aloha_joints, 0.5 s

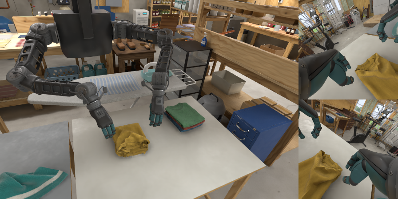R joints 61 26 -68 84 44 -62 49, 646 -46 139, -3 15 -99, 98 18 -1, 26, tips 15 26 124, 21 68 125, 4 68 125, -13 68 122. L joints 91 40 -111 80 86 -32 29, 668 170 144, -4 -16 -99, -94 33 -1, 27, tips 15 -26 124, 21 -68 125, 4 -68 125, -13 -68 122. Torso joints 379. Base. Camera 1238 -170 740, -72 40 -57, 45 89 5
[1.590, 0.703, -1.929, 1.403, 1.494, -0.566, 0.498, 0.28, 0.015, -0.026, 0.124, 0.021, -0.068, 0.125, 0.004, -0.068, 0.125, -0.013, -0.068, 0.122, 1.068, 0.457, -1.193, 1.461, 0.761, -1.086, 0.848, 0.28, 0.015, 0.026, 0.124, 0.021, 0.068, 0.125, 0.004, 0.068, 0.125, -0.013, 0.068, 0.122, 0.379, 0.000, 0.000, 0.000]

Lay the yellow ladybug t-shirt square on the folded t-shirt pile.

[1.541, 0.603, -1.905, 1.258, 1.575, -0.619, 0.423, 0.44, 0.015, -0.018, 0.124, 0.021, -0.076, 0.125, 0.004, -0.076, 0.125, -0.013, -0.076, 0.122, 1.080, 0.375, -1.200, 1.316, 0.796, -1.081, 0.797, 0.44, 0.015, 0.018, 0.124, 0.021, 0.076, 0.125, 0.004, 0.076, 0.125, -0.013, 0.076, 0.122, 0.379, 0.000, 0.000, 0.000]
